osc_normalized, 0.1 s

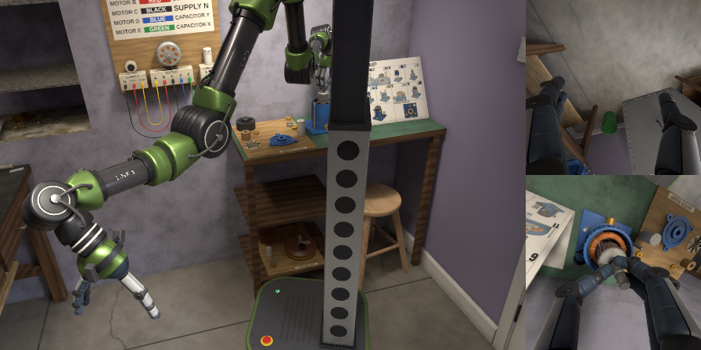R -4 -667 203, 13 15 -98, 63 75 20, 0, tips 0 -8 144, 12 8 146, -12 8 146. L 298 722 210, 0 0 -100, -100 0 0, 126, tips 0 75 145, 12 -74 147, -12 -74 147. Base. Camera -110 1235 806, 19 -85 -49, -98 -19 -5

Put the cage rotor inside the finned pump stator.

[0.000, 0.003, -0.015, 0.000, 0.000, 0.000, 1.00, 0.000, 0.000, 0.000, 0.000, 0.000, 0.000, 0.000, 0.000, 0.000, 0.000, 0.000, 0.000, 0.000, 0.000, 0.000, -1.00, 0.000, 0.000, 0.000, 0.000, 0.000, 0.000, 0.000, 0.000, 0.000, 0.000, 0.000, 0.000]
